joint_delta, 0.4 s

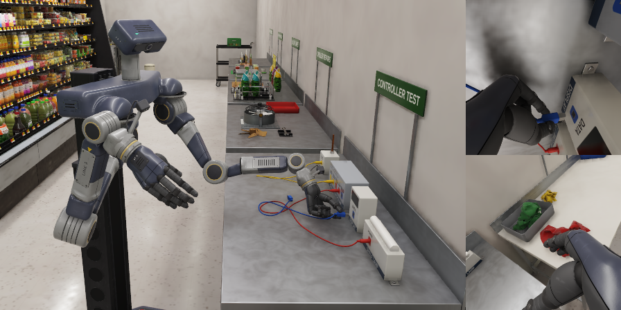R joints 89 56 -24 114 71 -102 64, 383 -447 317, 58 52 -63, 59 -80 -11, 96, tips 15 -12 123, 21 106 124, 4 106 125, -13 107 122, -28 104 102. L joints -13 47 25 51 17 -63 132, 741 91 45, 81 -57 -10, 11 -1 99, 2, tips 16 -33 125, 16 -56 126, 7 -45 63, -10 -43 56, -22 -42 51. Torso joints 569. Base. Camera 743 -1393 706, -24 92 -30, 97 25 1

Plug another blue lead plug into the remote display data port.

R500500500500500500499500 L510508506481515508483498t501489497i502512496m500500500r500500500l501501500 B500500500
